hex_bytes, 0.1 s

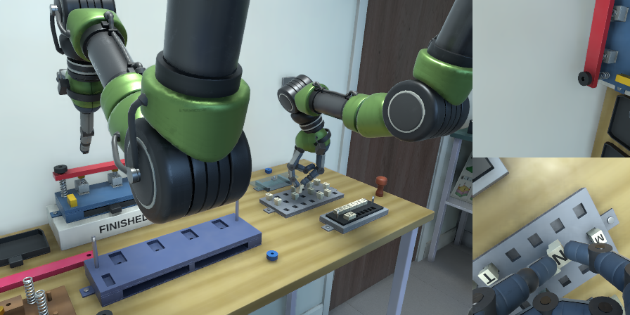R 184 393 918, -17 98 -4, -97 -17 -14, 0, tips 0 -4 144, 12 19 146, -12 -21 98. L -313 169 723, -48 55 68, 32 83 -45, 126, tips 0 75 145, 12 -74 147, -12 -74 147. Base. Camera 471, 1 34 94, 100 -2 0

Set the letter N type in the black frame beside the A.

8A171F7C173F7CC803FFF800800800800800800800800800800800800800800800000800800800800800800800800800800800800
